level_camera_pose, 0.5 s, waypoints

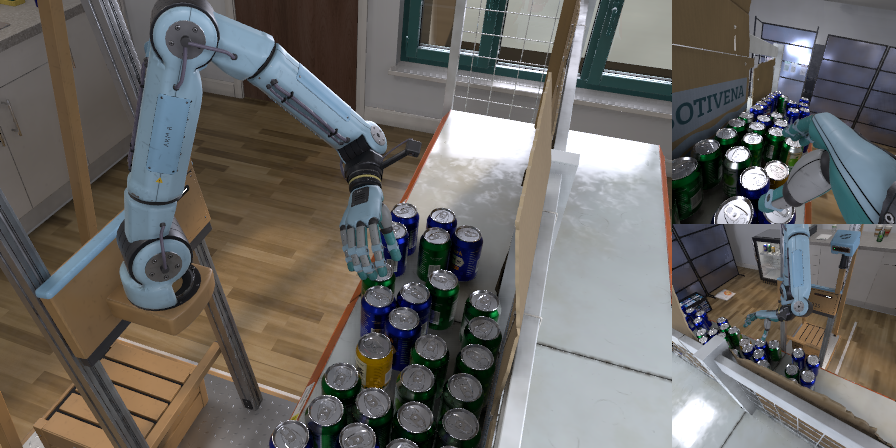R 89 696 770, 34 79 -51, -37 -39 -84, 86, tips 15 -1 126, 21 99 126, 4 102 125, -12 100 121, -28 100 105. Camera 901, 0 62 78, 100 0 0
R522674443534579449463461416086t500500500i500500500m500500500r500500500l500500500

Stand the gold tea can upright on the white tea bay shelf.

R519677436529589465504463407076t500510501i500492501m500494500r500496500l500498502
